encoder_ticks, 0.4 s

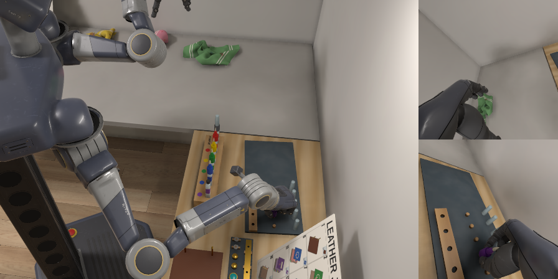R joints 72 60 -82 82 63 -56 -7, 547 -369 35, 0 0 -100, 97 22 0, 5, tips 15 32 124, 16 59 125, 7 44 66, -10 40 58, -21 40 53. L joints -32 100 49 98 -70 -113 -56, 478 262 382, 0 0 -100, -100 0 0, 96, tips 15 12 123, 21 -106 124, 4 -106 125, -13 -107 122, -28 -104 102. Torso joints 509. Base. Camera 97 -908 1041, 28 63 -72, 91 -40 0
2865,2736,1111,2981,2768,1416,1973,5,15,32,124,16,59,125,7,44,66,-10,40,58,-21,40,53,1685,3189,2605,3164,1248,768,1408,96,15,12,123,21,-106,124,4,-106,125,-13,-107,122,-28,-104,102,509,0,0,2048

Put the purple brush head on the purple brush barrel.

2927,2761,1108,3175,2724,1324,2121,0,17,43,121,18,49,122,7,45,62,-10,41,57,-21,41,51,1684,3188,2605,3166,1249,768,1408,96,15,12,123,21,-106,124,4,-106,125,-13,-107,122,-28,-104,102,510,0,0,2048
